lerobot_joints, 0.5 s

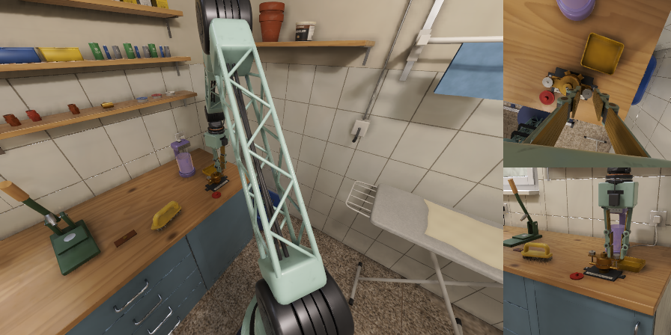R joints 30 41 97 0 42 140, 726 -408 102, 0 0 -100, 16 -99 0, 33. Torso joints 147. Base. Camera 35 142 713, 51 -63 -58, -78 -63 0
{"j1.pos": 30.4, "j2.pos": 40.7, "j3.pos": 97.1, "j4.pos": 0.1, "j5.pos": 42.3, "j6.pos": 140.4, "grip.pos": 19, "t1.pos": 147.4, "forward.pos": 0.0, "left.pos": 0.0, "turn_left.pos": 0.0}

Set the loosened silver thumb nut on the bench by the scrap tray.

{"j1.pos": 30.4, "j2.pos": 40.7, "j3.pos": 97.1, "j4.pos": 0.1, "j5.pos": 42.3, "j6.pos": 147.1, "grip.pos": 0, "t1.pos": 147.4, "forward.pos": 0.0, "left.pos": 0.0, "turn_left.pos": 0.0}
